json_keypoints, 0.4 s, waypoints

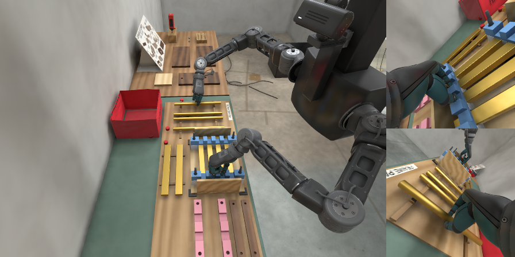R 453 -440 825, 20 6 -98, 26 96 11, 6, tips 15 31 124, 16 60 125, 7 44 65, -10 42 57. L 531 90 869, 6 16 -99, -97 25 -2, 9, tips 15 -29 124, 16 -62 125, 6 -44 72, -10 -40 64. Base. Camera 780 605 1698, -19 -68 -70, -96 29 -1
{"right": {"points": [429.0, -446.8, 942.4, 449.6, -452.6, 823.6, 456.5, -427.7, 826.5], "thumb": [15.1, 31.3, 124.0], "index": [15.8, 60.4, 125.2], "middle": [6.7, 44.2, 64.9], "ring": [-9.8, 41.6, 57.0]}, "left": {"points": [523.3, 71.0, 987.2, 517.0, 93.6, 868.7, 544.7, 86.6, 869.3], "thumb": [15.3, -29.4, 123.9], "index": [15.9, -62.4, 125.0], "middle": [6.1, -43.5, 71.8], "ring": [-9.9, -40.4, 64.0]}, "base": [0.0, 0.0, 0.000]}

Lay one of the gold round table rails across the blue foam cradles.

{"right": {"points": [434.8, -415.0, 1015.0, 455.3, -422.3, 896.6, 464.3, -404.6, 898.7], "thumb": [16.3, 41.6, 121.1], "index": [17.3, 50.1, 121.8], "middle": [6.7, 45.3, 63.1], "ring": [-10.8, 42.8, 55.6]}, "left": {"points": [523.5, 70.8, 1003.3, 518.1, 93.1, 884.8, 543.5, 86.8, 885.3], "thumb": [15.4, -31.0, 123.7], "index": [15.8, -60.9, 124.7], "middle": [6.3, -43.5, 69.9], "ring": [-9.9, -41.0, 62.2]}, "base": [0.0, 0.0, -0.001]}
